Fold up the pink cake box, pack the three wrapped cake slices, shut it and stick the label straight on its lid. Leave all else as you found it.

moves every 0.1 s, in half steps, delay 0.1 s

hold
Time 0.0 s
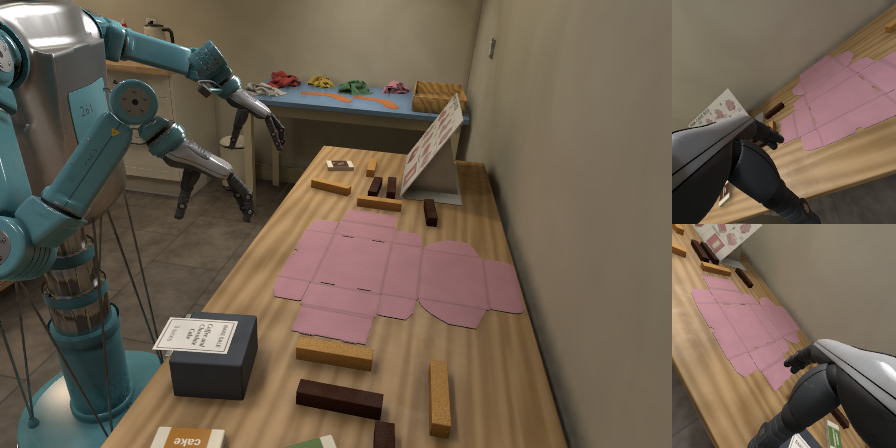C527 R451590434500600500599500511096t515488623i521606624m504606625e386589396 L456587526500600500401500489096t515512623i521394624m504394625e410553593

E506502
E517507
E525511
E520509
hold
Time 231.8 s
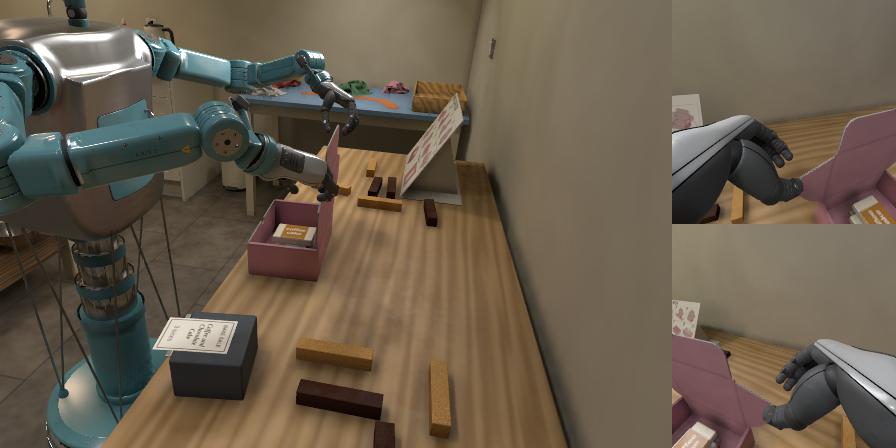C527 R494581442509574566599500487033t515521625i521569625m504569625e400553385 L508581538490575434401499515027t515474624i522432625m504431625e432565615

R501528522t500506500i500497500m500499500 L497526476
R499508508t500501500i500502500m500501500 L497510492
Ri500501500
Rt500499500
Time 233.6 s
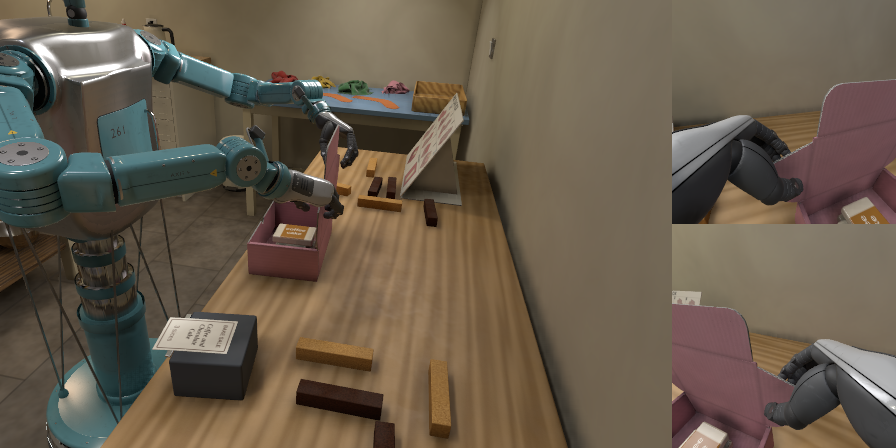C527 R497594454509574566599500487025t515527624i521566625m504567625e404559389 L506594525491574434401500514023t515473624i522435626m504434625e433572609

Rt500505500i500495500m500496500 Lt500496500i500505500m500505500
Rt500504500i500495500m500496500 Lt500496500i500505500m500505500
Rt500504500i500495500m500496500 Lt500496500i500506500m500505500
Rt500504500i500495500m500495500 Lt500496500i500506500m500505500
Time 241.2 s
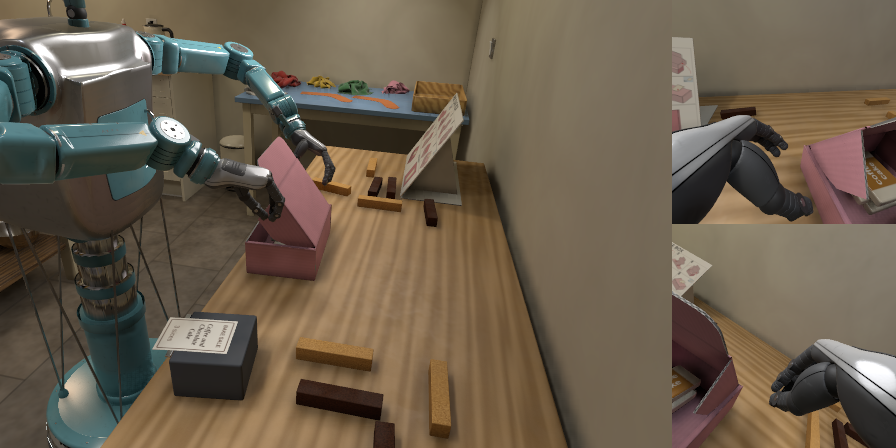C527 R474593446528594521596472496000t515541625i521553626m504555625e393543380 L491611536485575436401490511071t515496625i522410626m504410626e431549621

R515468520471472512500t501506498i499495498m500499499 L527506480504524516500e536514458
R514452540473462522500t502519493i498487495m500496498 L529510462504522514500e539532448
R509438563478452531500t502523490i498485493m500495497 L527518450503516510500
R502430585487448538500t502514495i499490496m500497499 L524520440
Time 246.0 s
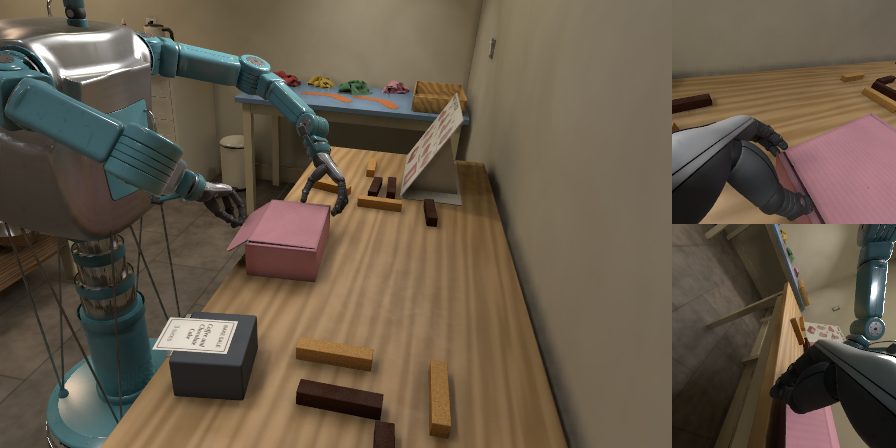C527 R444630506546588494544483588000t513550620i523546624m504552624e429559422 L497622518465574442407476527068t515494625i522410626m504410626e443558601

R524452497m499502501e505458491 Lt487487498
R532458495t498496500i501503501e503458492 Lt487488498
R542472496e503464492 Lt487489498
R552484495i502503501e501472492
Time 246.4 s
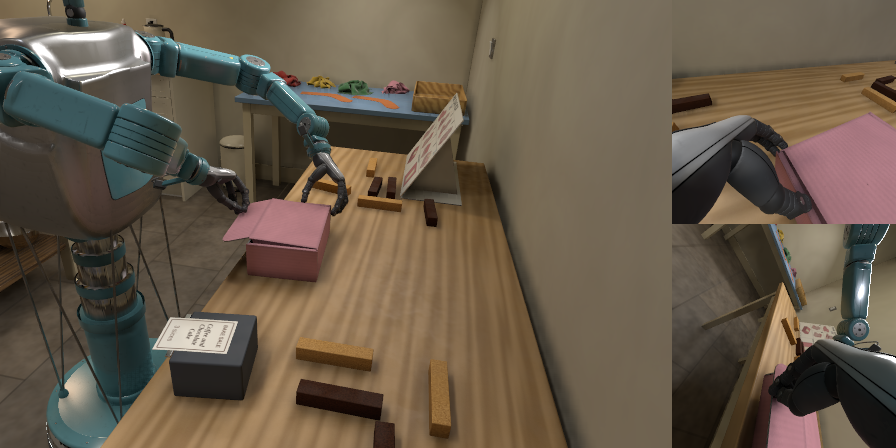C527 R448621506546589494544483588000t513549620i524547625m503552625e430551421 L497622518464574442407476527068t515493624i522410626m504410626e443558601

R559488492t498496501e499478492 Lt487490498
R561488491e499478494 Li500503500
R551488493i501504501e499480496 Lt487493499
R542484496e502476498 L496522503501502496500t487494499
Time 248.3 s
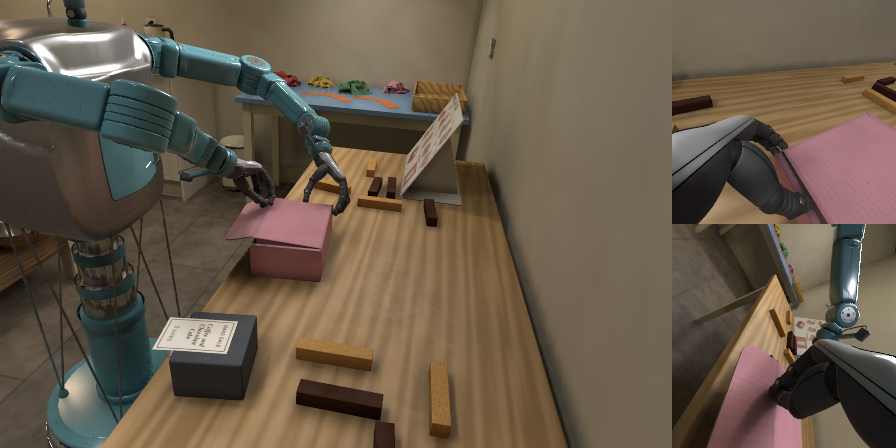C527 R462616505546588494544483588000t511546621i523547624m503554626e431545421 L498622519465574442407477527065t516493624i521413625m504412626e443558601

R456514520500498500500 Lt498491500i499504500m500502499
R456522514e502528514 Lt497480499i499510500m500505499
R461534508e500534512 Lt497469496i500518499m500509499
R466544503e497540508
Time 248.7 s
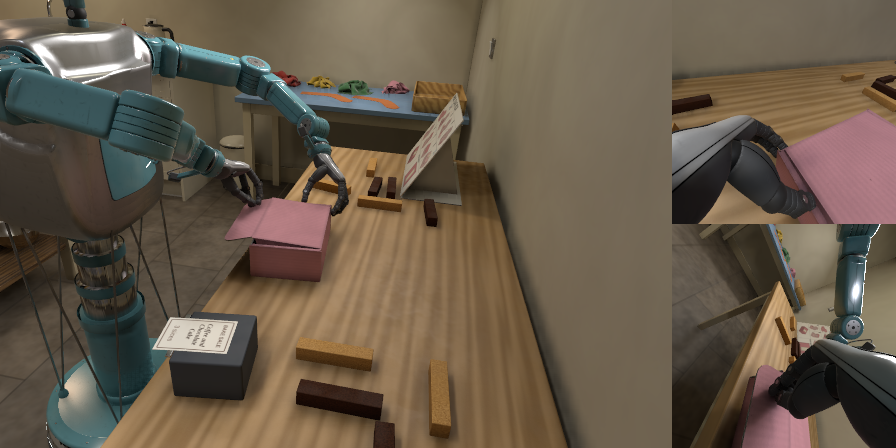C527 R453620509546588495543483589000t511546621i523547625m503554626e431551424 L498623519465574443407477527064t520493625i521415626m504413625e443558602

R476548501e497540507 Lt497471496
R486548500e495540507 Lt496477497i500512499
R494546499e493538505 Lt496483498i500508499m500505499
R498544498500500500500e492534503 Lt495488499i500506499m500503499
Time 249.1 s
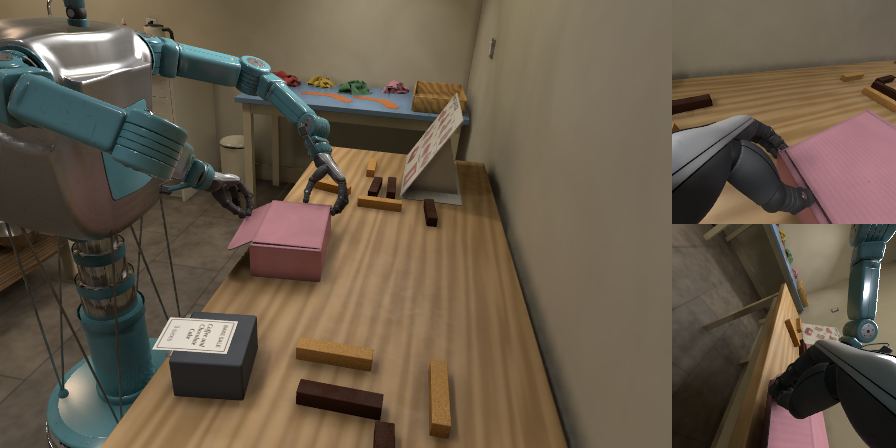C527 R448629509546588495543483589000t511546621i523547625m503553625e430560425 L498622519464574443407477528060t521490624i521416626m504415625e443558602

R498544498e493530505 Lt495491500i500504500
R498536498e495524505 Lt495493500i500503500m500502500
R504518499 Lt495495500i500502500m500502500
Lt495496500i500501500m500501500
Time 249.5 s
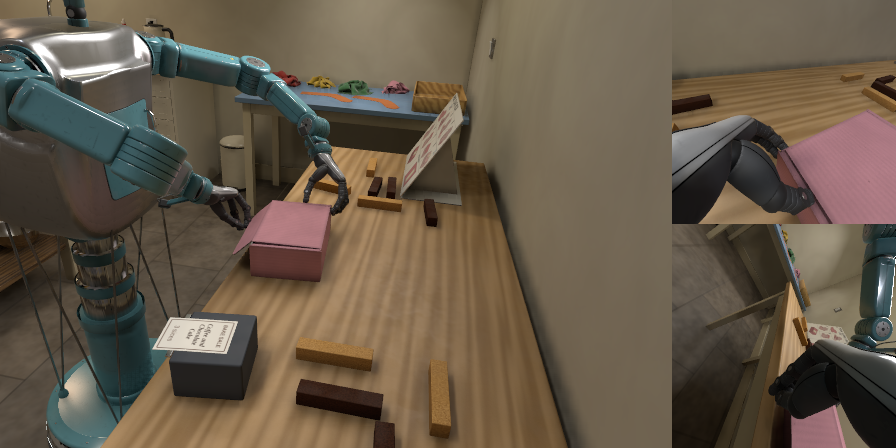C527 R447637509547588495543483589000t512545621i523547625m503553625e429565426 L498622519465574443407477528061t520491624i521416626m504414625e443559602

Ri500502500 Lt495497500
Li500501500
R506502497498496498500 Lt495496500
R505504495493486493500 Lt495495500i500502500
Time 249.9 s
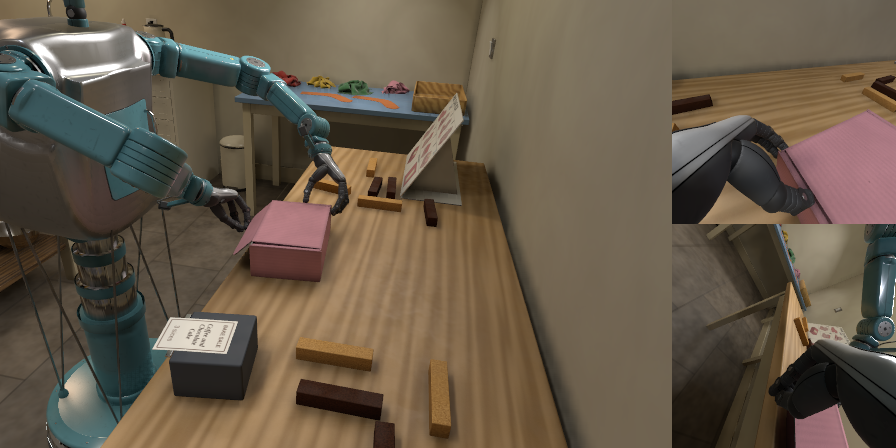C527 R447637509547588495541483589000t511545621i523547624m503553625e429565426 L498622519465574442407477528061t520491624i521415625m504414625e443558602

R505502493489480492500
R505496493489482493500 Lt495494500i500503500m500502500
R507484495492486497500
R507472495
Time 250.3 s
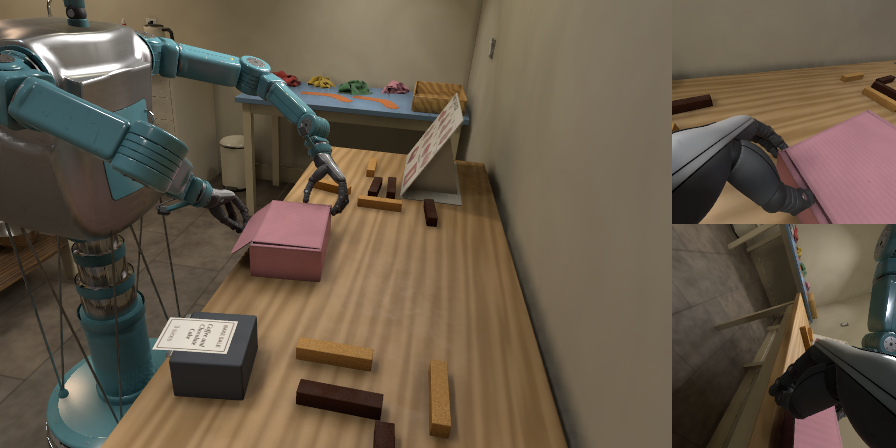C527 R447636508552586496529488595000t511545621i523547624m503553625e430560425 L498622519465574442407477528061t520491624i521415625m504414625e443558602

R510462497500502502500e507460495
R514456496505508505500
R518456495507512507500
R521460495507514505500
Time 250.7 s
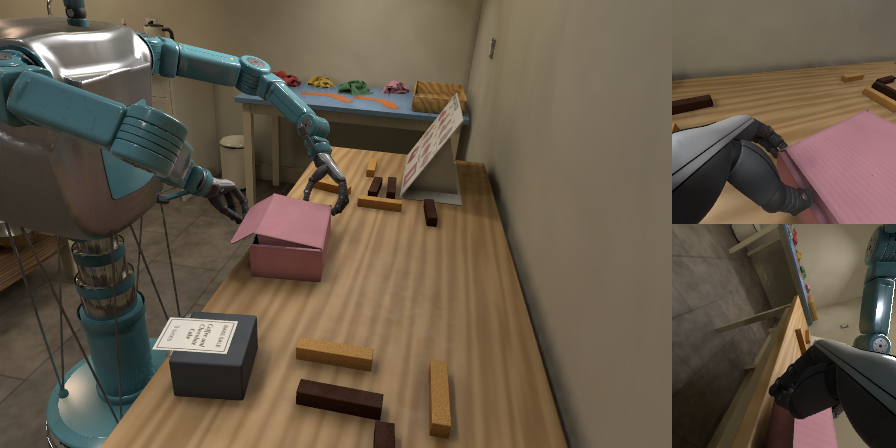C527 R447628508548587496532486594000t511545621i523546624m503552625e431554424 L498623519465574442406477527062t521491624i521414625m504414625e443558602

R520470495505512503500 Lt495493500i500505500
R516484496502508502500 Lt495492500
Lm500503500
Ri501503501
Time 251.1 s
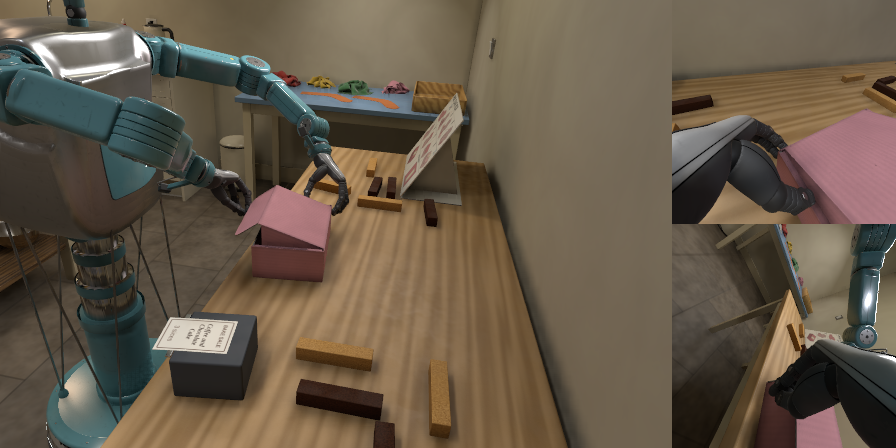C527 R449624508547588496537485592000t511545621i523547624m503553625e431552423 L498623519466574442406477527062t521491624i521414625m504414625e443558602

hold
R514494496
R525486492502500500500
R537480491504502501500m500500501
R545480490e499472490
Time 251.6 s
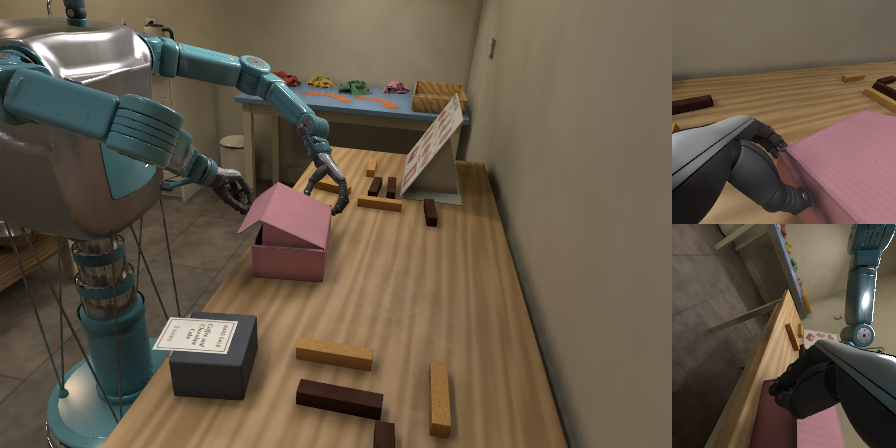C527 R452622507546589497537484592000t511545621i523547625m503553625e431550421 L498623519466574442406478527062t522491624i521414625m504414625e443558602

R547482491503506504500e501470496
R548484493503508504500m500500499e502476498
R546486494503508504500e500484498
R544486494503506504500m500499499e500482498
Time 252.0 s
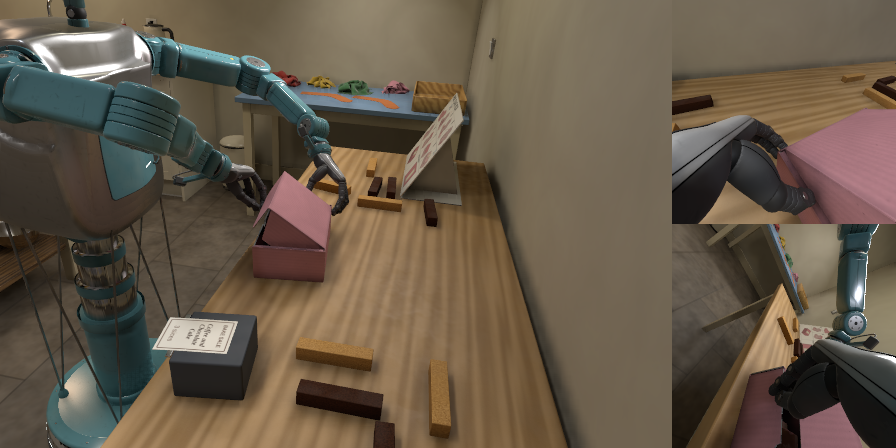C527 R460619506544590497541483590000t511545621i523547625m503554626e431545421 L498623519466574442406477527062t522491624i521414625m504415625e443558602

R540486494503504504500e500482498 Lt494493500i500504500m500502500
R538486495502504502500e500484498
R529488494502504502500e500486500 Lt494494500m500501500
R516494496
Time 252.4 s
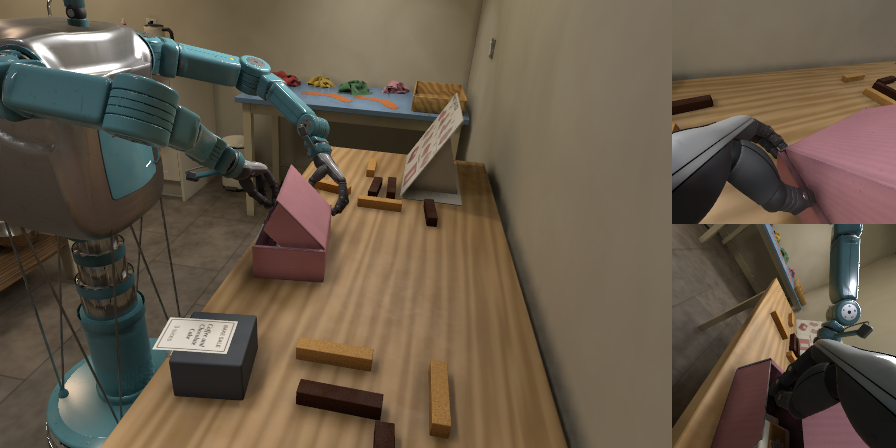C527 R467617505542591497543483589000t511545621i523548625m503554626e431542421 L498623519466574442406477527062t522491625i521414625m504415625e443558602

hold
hold
R482494499499500496500t501500500
R457490498499498494500t500492501i502508502m500506500
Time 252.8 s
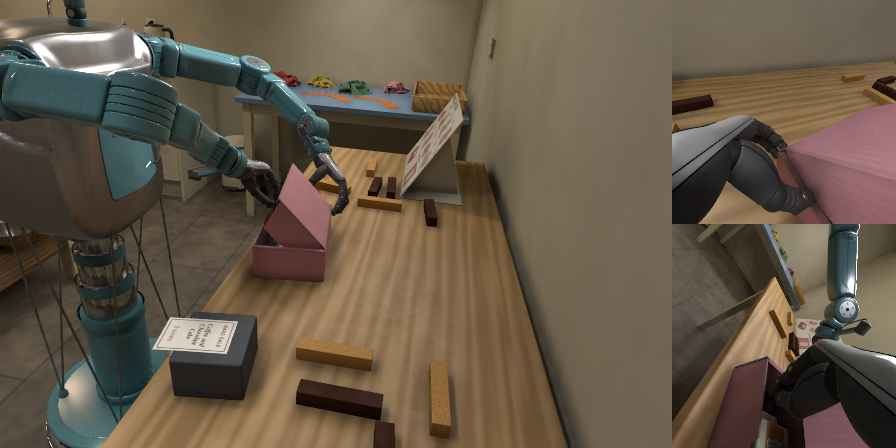C527 R466616505543590497543483589000t511545621i523548625m503553626e431542420 L498623519465574442406477527062t522491625i521414625m504415625e443558602

R443488496499498494500t500476502i502522504m500514501
R439482495499504496500t501467501i501532503m499524501e497500492
R438462493509524505500t501473501i500527502m500519500e497500494
R446442488520542515500t501484500i499520499m501516499e495500491
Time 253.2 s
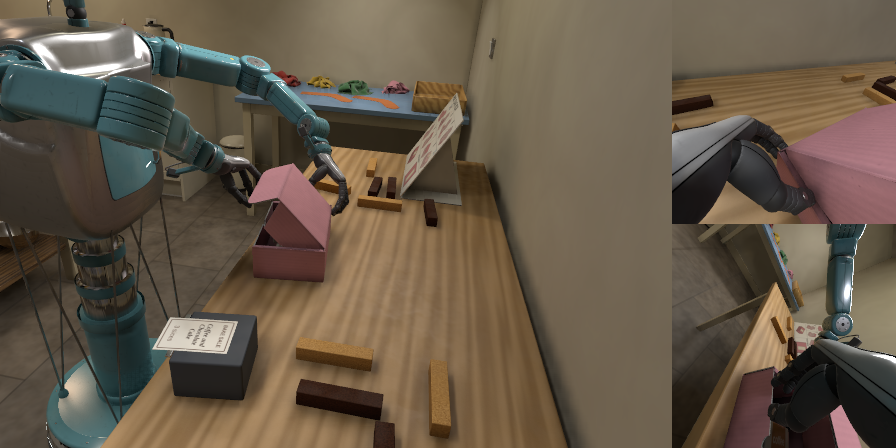C527 R453611504544590496548480585040t512517623i524571629m503574626e430543418 L498623519465574442406477527062t522491625i521415625m504415625e443558602

R466432487525552521500t501494500i498509497m501508499e498490498
R491426491523556521500i498507497
R514422496519554520500t501500501i499504498
R526426498517550518500t501500501
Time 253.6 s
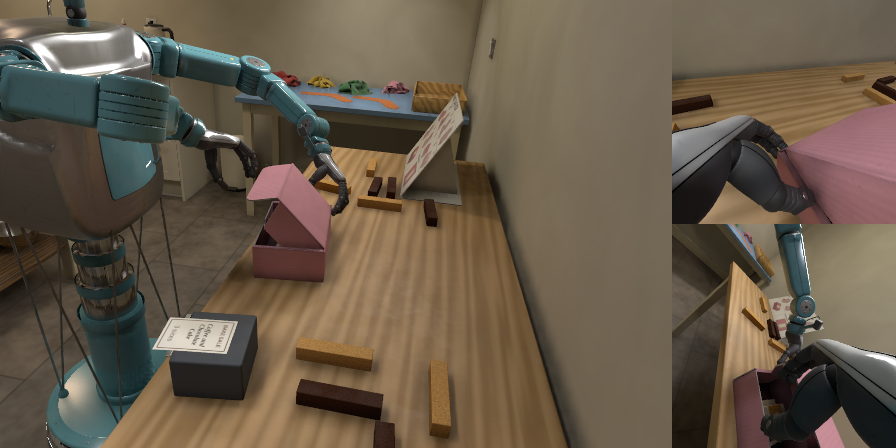C527 R449596502529596497580477556056t513511623i522582627m504582625e430540418 L498623519465574442406477527061t522491625i521415625m504414625e443558602

R530440498512540514500i500500499e505468518
R528456498508528511500t501500500
R518476497505516505500t501500501i499500499 Li500503500
R508492499
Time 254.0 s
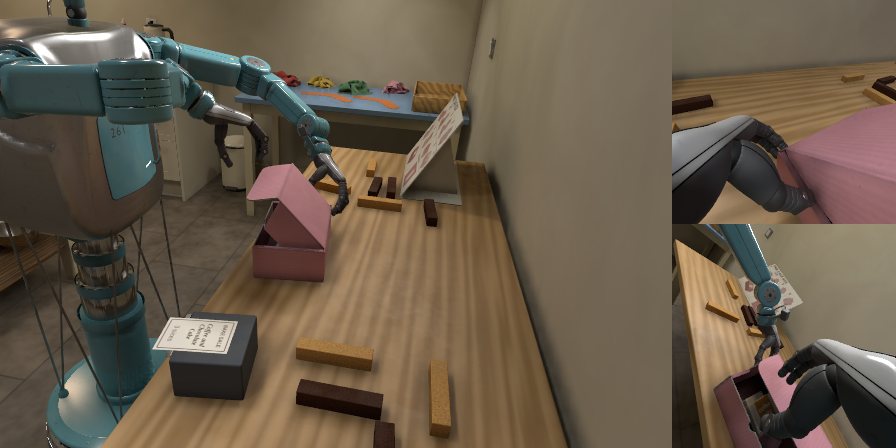C527 R454586502520598499592482535056t514511624i522582626m504582625e430535420 L498623519465574442406477527062t522491625i521415625m504414625e443558602

hold
Rt501501500
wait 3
R502500498
hold
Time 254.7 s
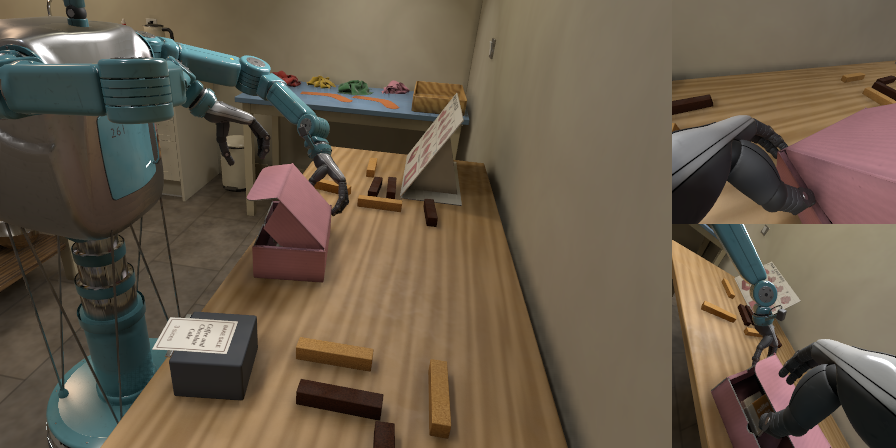C527 R454586501520598499592481535055t515512624i521582625m504582625e430535420 L498623519465574442406477527061t522491625i521415625m504414625e443558602

hold
hold
R524498497506514513500
R551496491512532527500
R571496488520544538500
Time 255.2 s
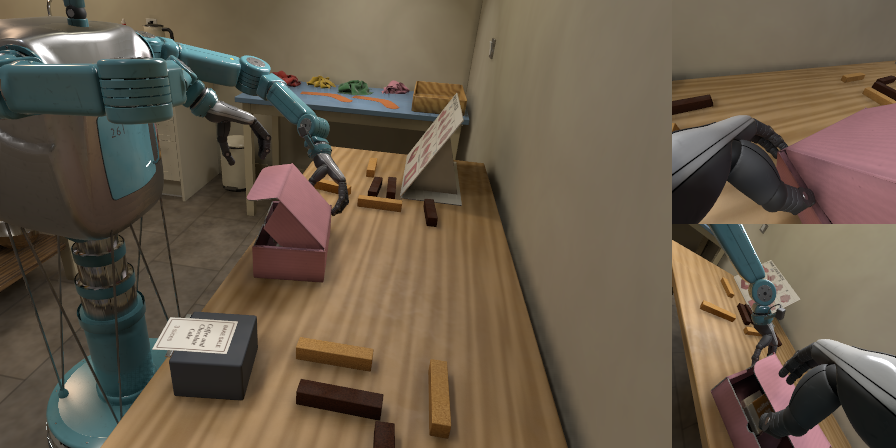C527 R457586501514599500595486527055t515512624i521582625m504582625e430535420 L498623519465574442406477527061t522491625i521415625m504414625e443558602

R579498487522548541500
R573512488517540534500e506512513
R559528490511526521500
R532544495506514499500
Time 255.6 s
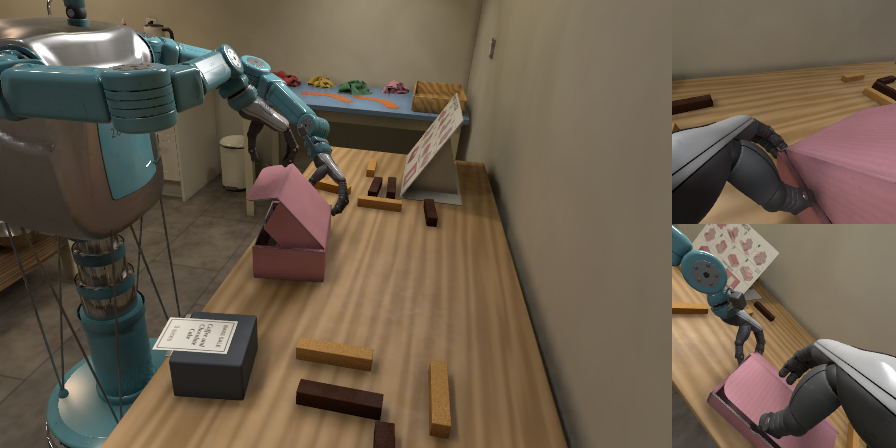C527 R471587499489599513599511497055t515512624i521582625m504582625e432539423 L498623519465574442406477527061t522491625i521415625m504414625e443558602

R508554499501504480500
R492554499497500468500
R488552500497500462500
R502550500499500466500
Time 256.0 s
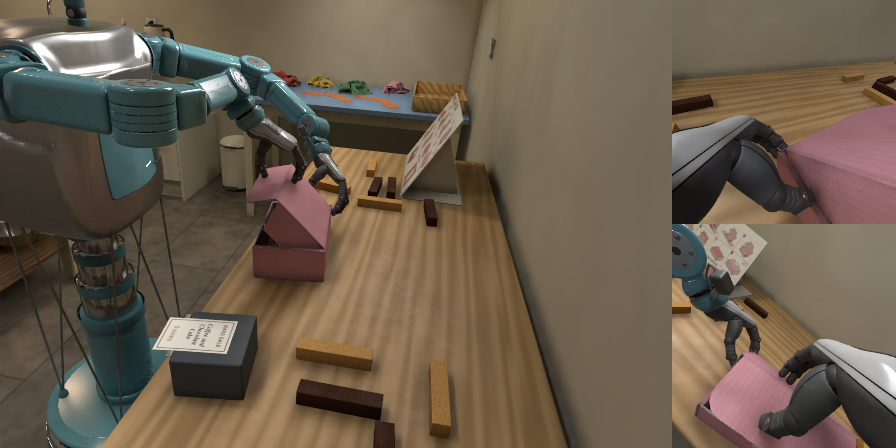C527 R473598498504599513600496493056t515511624i521582625m504582625e431546421 L498623519465574442406477527061t522491625i521415625m504414625e443558602

R520546499500500472500e499532504 Lt494495500
R526546498499500482500t500502500e501524508
R522542499t500503500 Li500502500
R516526498499500496500t500503500i500499500
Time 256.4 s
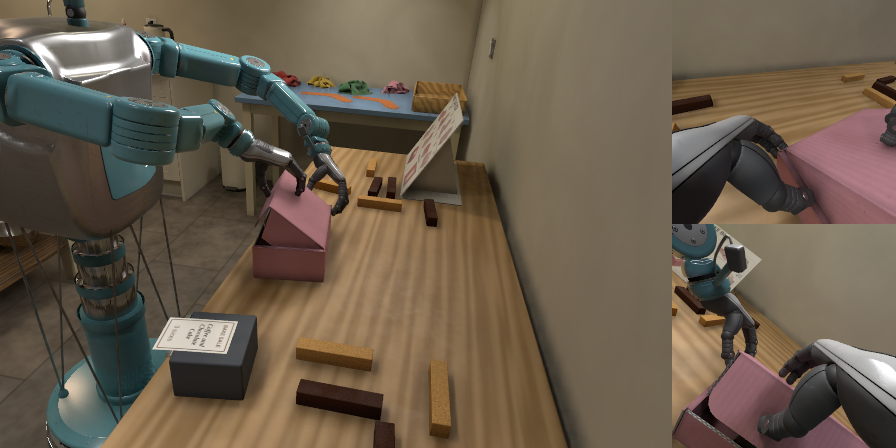C527 R477607498522597513598479494058t515509624i521582625m504582625e431552422 L498623519465574442406477527061t522491625i521415625m504414625e443558602

R508510499t500507500i500497500m500498500
R504504499t500509500i500495500
Rt501510500m500497500
Rt501510500i500496500
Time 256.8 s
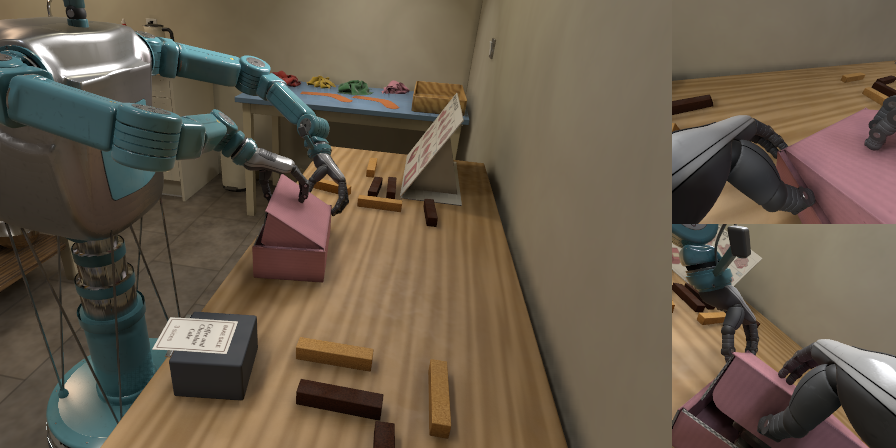C527 R478609498523597513597478494055t515510624i521579625m504581625e431553423 L498623519465574442406477527061t522491625i521415625m504414625e443558602

Rm500497499
Rt500507500i500499500
Rt500504500m500498500
Rt500503500i500501500m500499500
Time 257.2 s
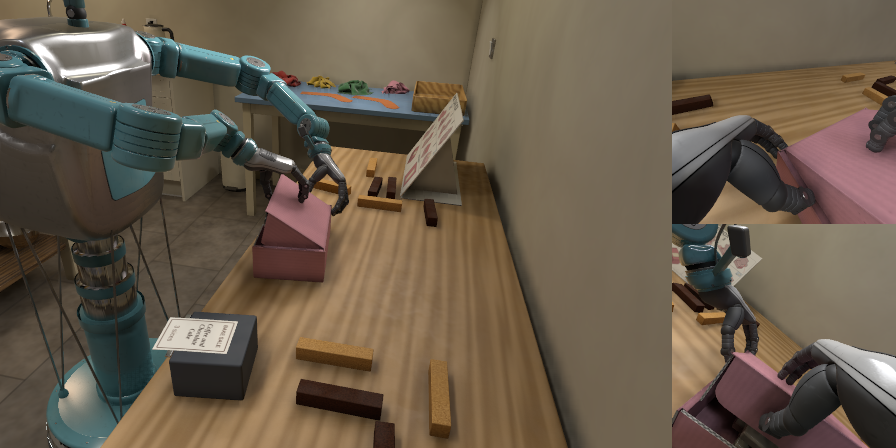C527 R478609498523596513597478494052t515512625i521577625m504581625e431553423 L498623519465574442406477527061t522491625i521415625m504414625e443558602

R500506498499500496500t500502500i500502500
R492516497497500482500
R484524498498500472500t500502500
R478526499499500478500t499502500
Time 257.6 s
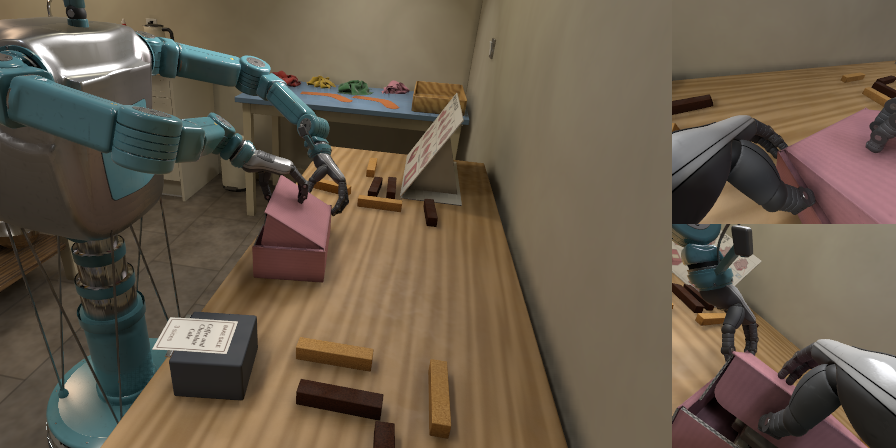C527 R477611498531594512595470494054t516511625i521579625m504581625e430557423 L498623519465574442406477527061t522491625i521415625m504414625e443558602

R480524501500500498500i500501500
R486520502502500526500m500498500e502492500
R492516503503500546500t500506500i500498500m500496500
R496514503503500548500t501509499i500496499m500494499
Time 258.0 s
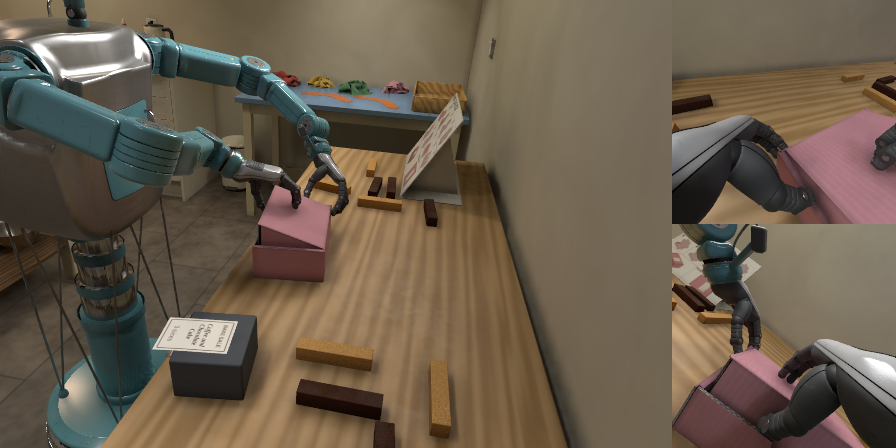C527 R473615498526596512597475494058t515510625i521580625m504585626e430557423 L498623519465574442407477527061t522491625i521415625m504414625e443558602

R498516502504500542500t501508499 Lt494496500
R500518500503500532500t501508499i500496500m500493499
R502518500503500522500t500505500i500500501m500497500
R500510500502500512500t499494501i500506501m500501501
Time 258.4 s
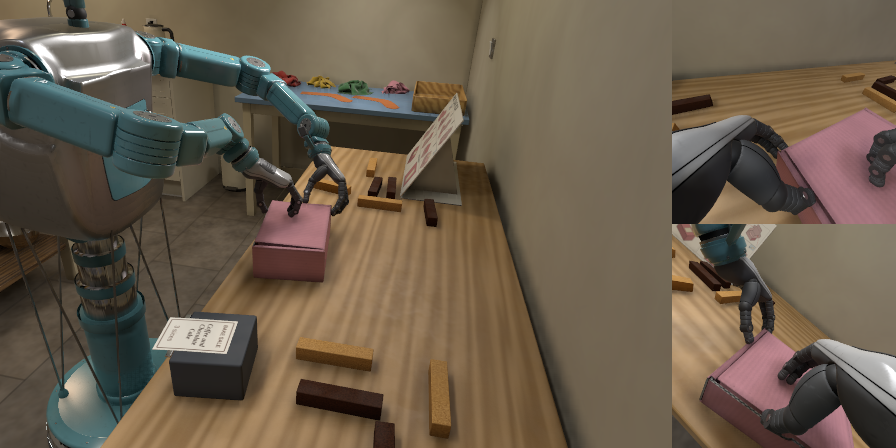C527 R472618499499599514600502494044t516519624i521576625m504580625e431556423 L498623519465574442407477527061t522491625i521415625m504414625e443558602

Rm500503501
R500504500
Rm500503501
hold
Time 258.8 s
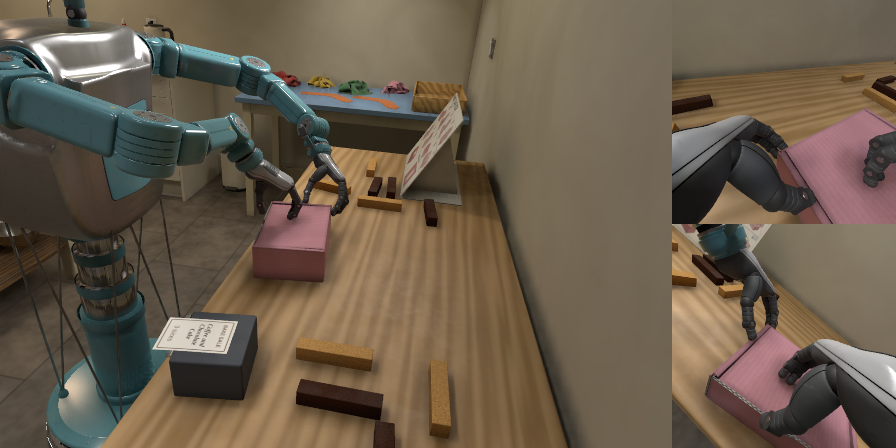C527 R472619499496599514600505494054t515512625i521582626m504580625e431556423 L498623519465574442406477527061t522491625i521415625m504414625e443558602

R502500500 L502500500500500500500
Rm500504502
hold
Lt497496500
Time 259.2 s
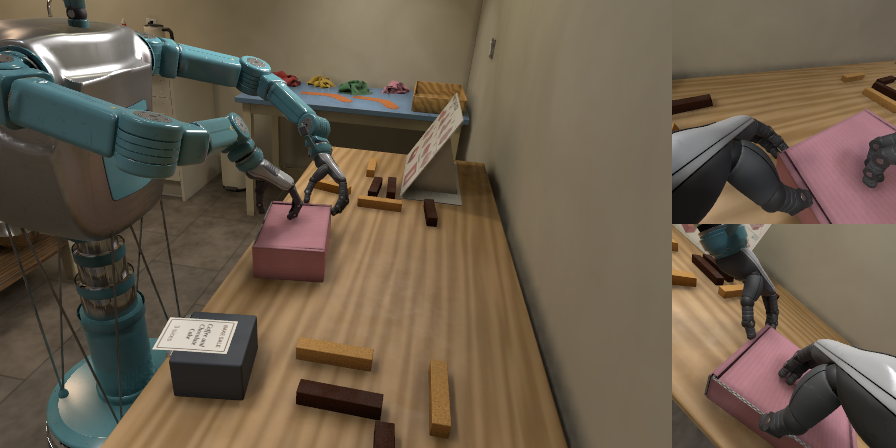C527 R472619499496599514600505494055t515512625i521582626m504581625e431556423 L498622519465574442407477527060t518490625i521416625m504415625e443558602

Rm501504501 L500504500
R502494500t500505500i500494500m500495500 L502496502t498497500
R502476502t500510500i500489500m500489500 L507480505500498500500t498498500
R502454498t500511499i500489499 L512456512500494500500
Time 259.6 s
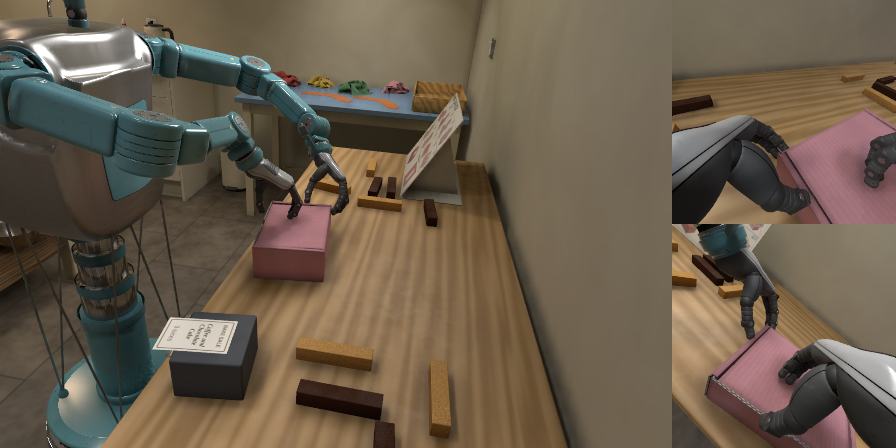C527 R472616499495599514600506494047t515516625i521577626m504577626e431555423 L499621519465574442406477527057t516488625i521416625m504415625e443558602

R499438490t501504499i500497499m500498499 L511436523500488498500t499503500i500499500
R495446464499500492500t500501500i500498500m500498500 L503440522503498492500
R488470429497500480500t501500500m500499500e470480432 L491458507511524480500
R483492397496500470500t500507499i500495500m500495499e450492406 L483476492518546471500
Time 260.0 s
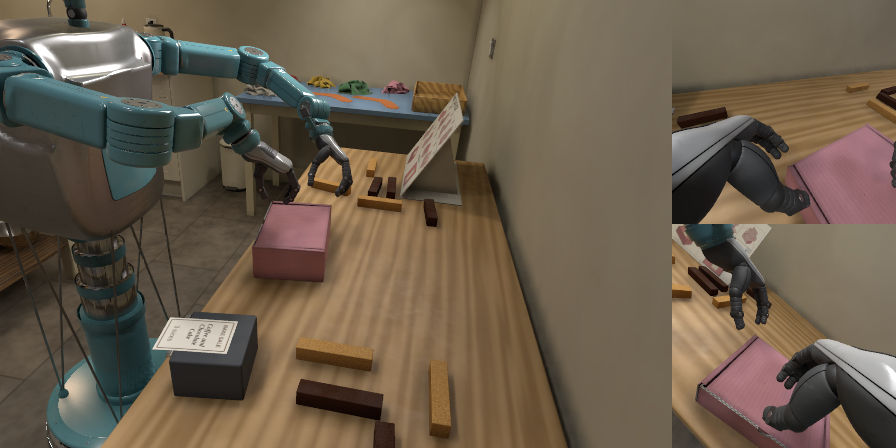C527 R471606491502599513600498494036t515521625i521572625m504571626e428549415 L500609523469578446406483529059t515490625i521416625m504415625e442551607

R479502378495500464500t500502500i500498500m500498500e430504391 L476482485520556467500
R477504370495500464500t500504499i500497499m500498499e411512387 L471484484520558467500
R477504368495500464500t500499500i500501500m500501500e394512392 L471484484519560465500
R477506366495502464500m500501500e377514400 L471486484519560465500
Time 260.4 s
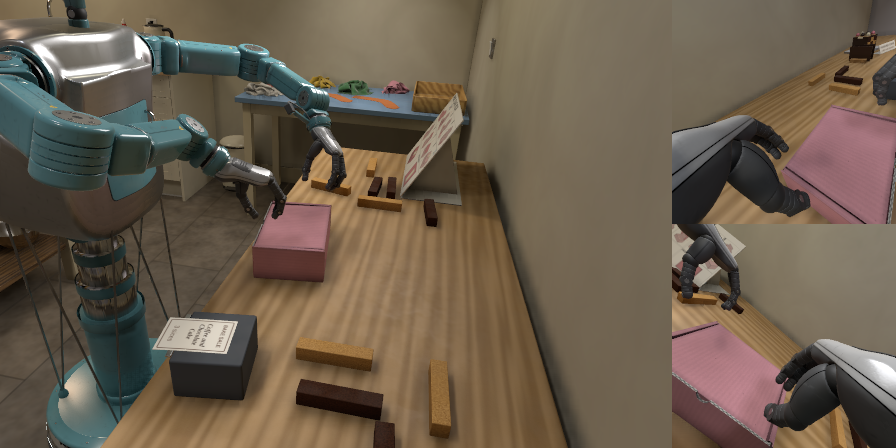C527 R468606464528595510596472494029t515525624i521568625m504569625e410551391 L494606521473592471423498564060t515490625i521416625m504415625e443549605

R477506366495502464500e365514414 L472486486519558465500
R475506370495500464500e359510431 L470486488521558465500
R473506381495500462500e366506450 L472488490521558465500
R460508389495502466500e374494465 L478492489516548471500
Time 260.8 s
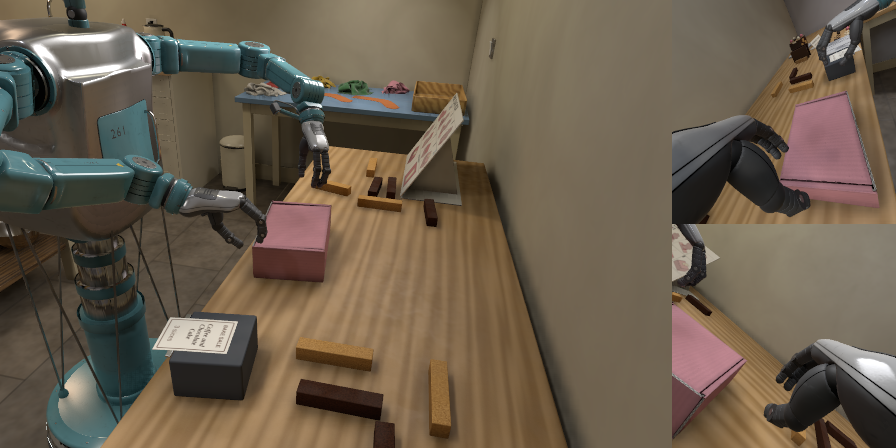C527 R463607437553585507585447495031t515524624i521570625m504570625e380553376 L489604519491599494458502591060t515490625i521416625m504415625e444547603

R447510396496500474500 L485494492510530482500
R430514403497500478500 L490496497505514493500
R417516411497500480500 L494498499
R406516419497500482500
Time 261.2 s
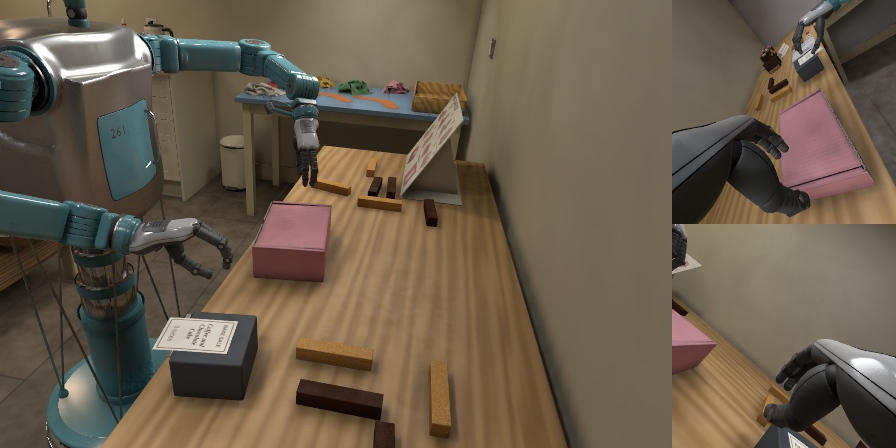C527 R449610415566575505575434496031t515524624i521570625m504570625e355548373 L487603518499600499471500596060t515490625i521416625m504415625e445545602

R404516423497500482500 L500500500500500500500
R408520432498500484500
R417526445498500486500
R433528455499500490500
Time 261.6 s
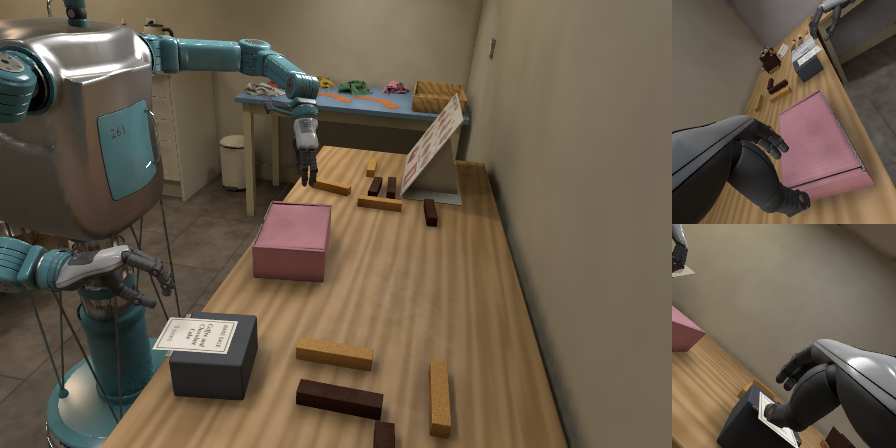C527 R429614400574567503567426497031t515524624i521570625m504570625e343542375 L487603518499600499472500596060t515490625i521416625m504415625e445545602

R448526463499500492500
R466520477
R484510490
R498502498500500500500
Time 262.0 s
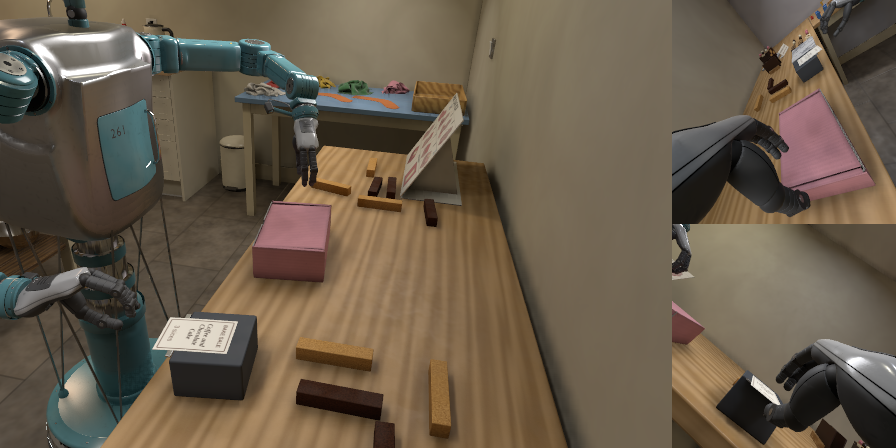C527 R421618395577564503564423497031t515524624i521570625m504570625e343543375 L487603518499600499471500596060t515490625i521416625m504415625e445545602

R500500500
hold
R512504498 Lt500495500i500506500m500506500
R534510495 Lt500490500i500511500m500511500
R551514493500502500500 Lt500489500i500512500m500512500
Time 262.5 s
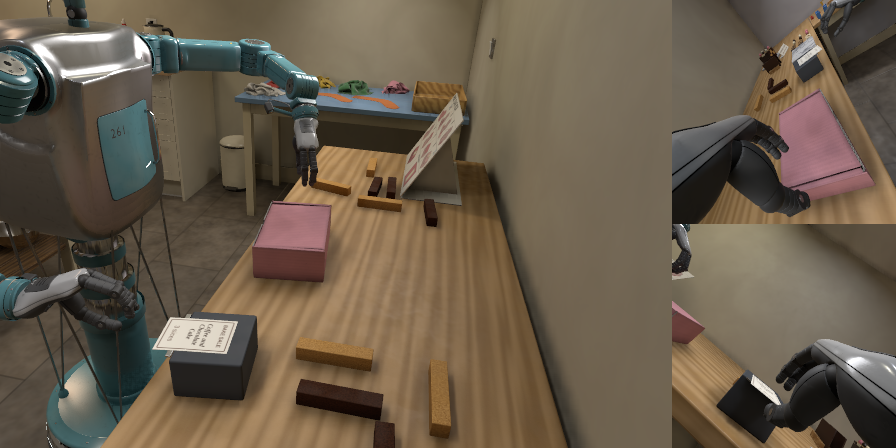C527 R423618395577564503564423497031t515524624i521570625m504570625e345544374 L487603518499600499471500596055t515489625i521418625m504418625e445545602

R558516496 Lt500489500i500512500m500512500
R550516497 Lt500491500i500505500m500505500
R540512498 Lt500497500i500505500m500505500
R534510499 Lt500497500
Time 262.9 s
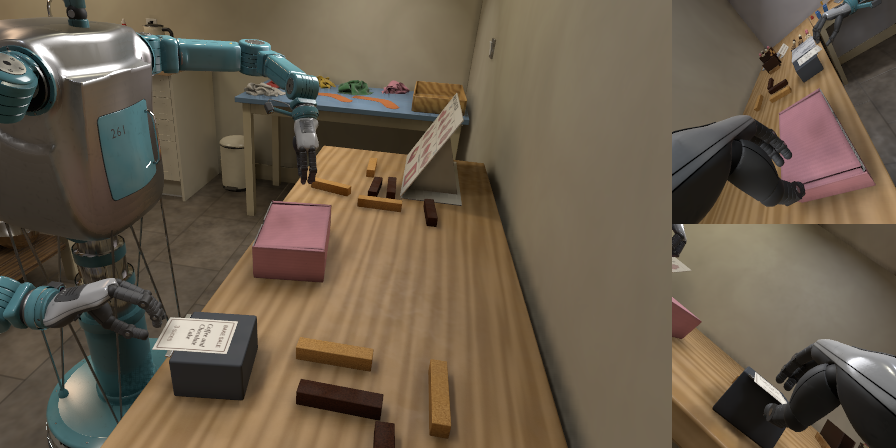C527 R434622394577564503564423497031t515524624i521570625m504570625e353549374 L487603518499600499471500596031t515476625i521430625m504430626e445545602

R528508498 Lt500497499i500504500
R520504499 Lt500498500i500501500
R510502501
hold
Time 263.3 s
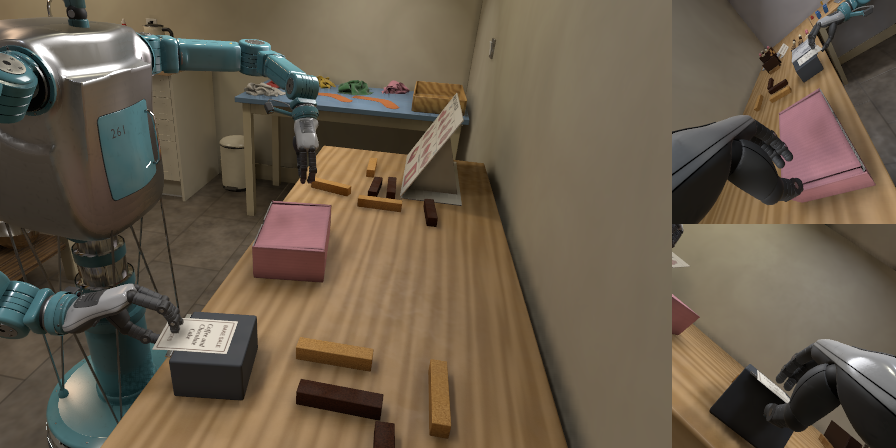C527 R440623394577564503564423497031t515524624i521570625m504570625e356551374 L487603518499600499471500596025t515474624i521434625m504433625e445545602

hold
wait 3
R496498499
hold
R498500500
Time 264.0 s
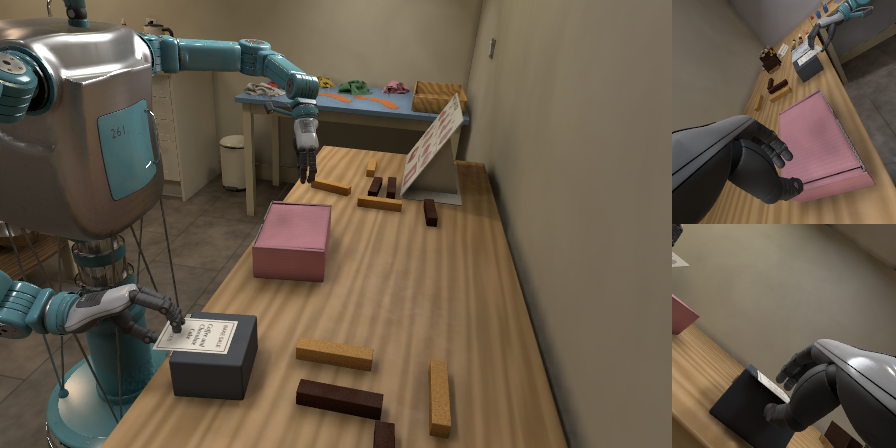C527 R439623393577564502564423497031t515524624i521570625m504570625e355550374 L487603518499600499471500596026t515474625i521433625m504433625e445545602

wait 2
Rt500502500i500498500m500498500
Rt500504500i500496500m500495500
Ri500496500
Rt500503500i500496500m500495500
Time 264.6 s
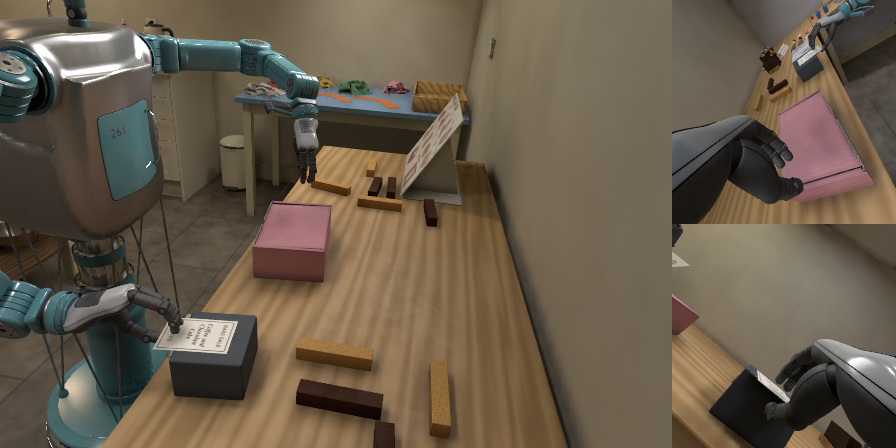C527 R439623394577564503564423497025t515527624i521567625m504566625e355551374 L487603518499600499471500596026t515474625i521433625m504433625e445545602

Rt500503500i500496500m500495500
Ri500496500m500495500
Rt500503500i500495500m500495500
Rt500503500i500495500m500495500
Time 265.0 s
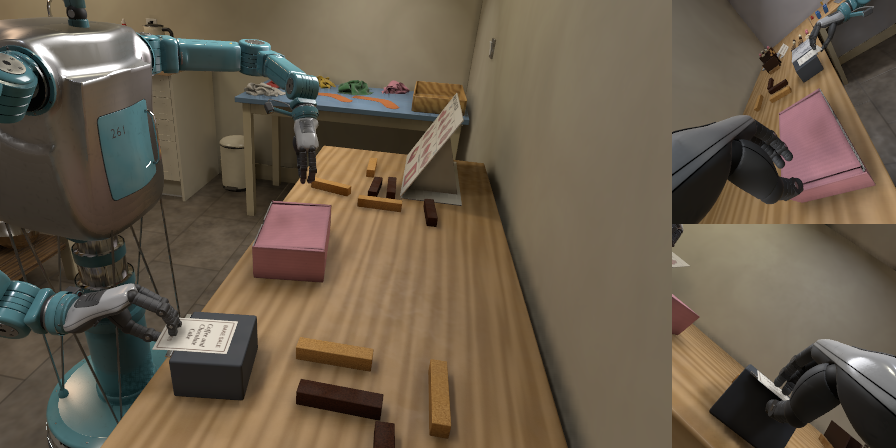C527 R439623394577564503564423497017t516529624i521562625m504560625e355551374 L487603518499600499471500596026t515474625i521433625m504433625e445545602

Rt500503500i500495500m500495500
Rt500503500i500495500m500495500
Rt499503500i500495500m500499500
Rt499504500i500495500m500500499
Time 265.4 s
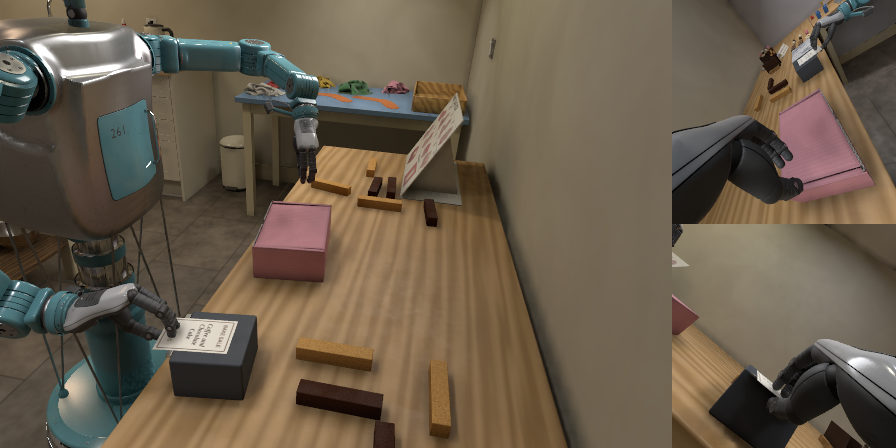C527 R439623394577564503564423497009t516533624i521556625m504557626e355550374 L487603518499600499471500596026t515474625i521433625m504433625e445545602

Ri500495500m500501499
Rt500504501i500499500
Rt500505500
Rt500506500
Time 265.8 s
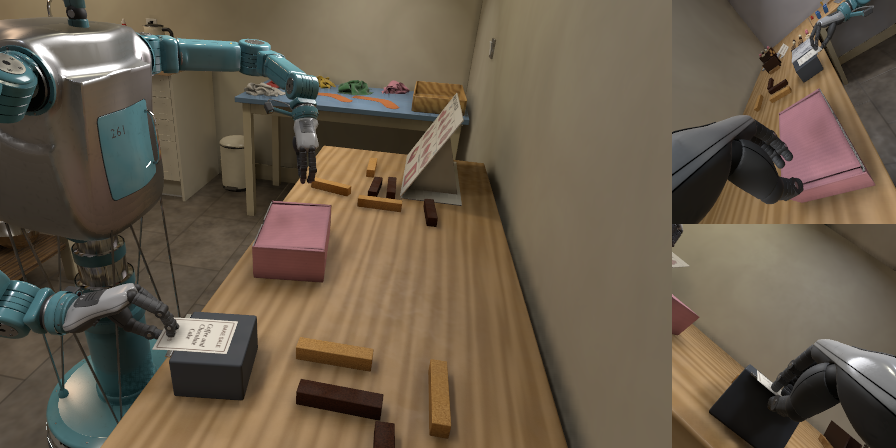C527 R439623394577564503564423497007t515535625i522555626m504558625e355550374 L487603518499600499471500596026t515474625i521433625m504433625e445545602

Rt500504499i499495499
Rt501508497i499491497m500498499
R504498499t501507497
R504488499t501508497i500491497m500497499
